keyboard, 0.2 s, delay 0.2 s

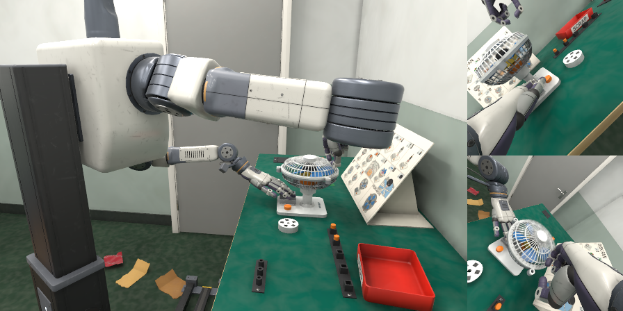R 287 291 878, 11 99 7, -2 -7 100, 12, tips 18 28 107, 18 65 108, 6 43 74, -10 41 65, -22 39 59. L 104 484 1025, 18 98 -5, -92 19 35, 30, tips 56 -104 74, 27 -143 97, 4 -155 100, -18 -145 98, -40 -122 85. Base. Camera 1356, 0 29 96, 100 1 0

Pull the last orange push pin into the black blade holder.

R> d3 r7 w25 e18 L> x15 ring 0 0 1
